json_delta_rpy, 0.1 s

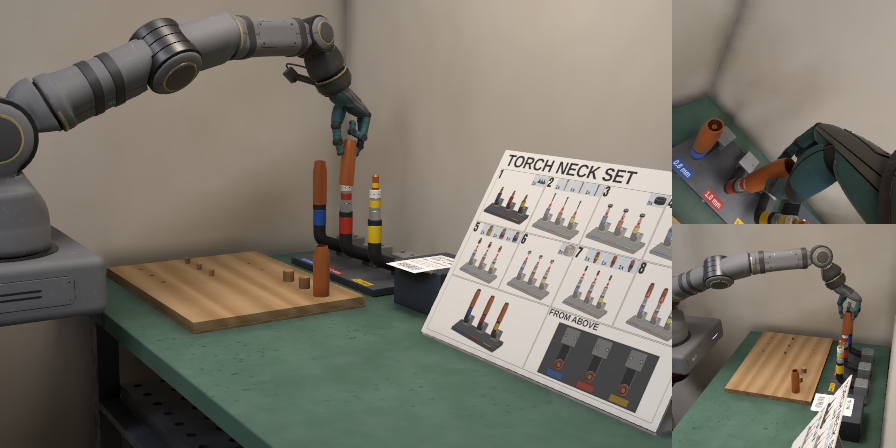R 684 102 237, -10 -1 -100, 100 3 -10, 12, tips 12 21 104, 13 55 105, 6 38 53. Base. Camera -169 -1265 396, 51 84 -18, 86 -52 1

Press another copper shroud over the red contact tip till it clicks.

{"arm": {"position": {"x": -0.6, "y": -0.1, "z": -1.0}, "rotation": {"roll": -0.2, "pitch": -0.9, "yaw": 0.0}, "grip": 0.00}}
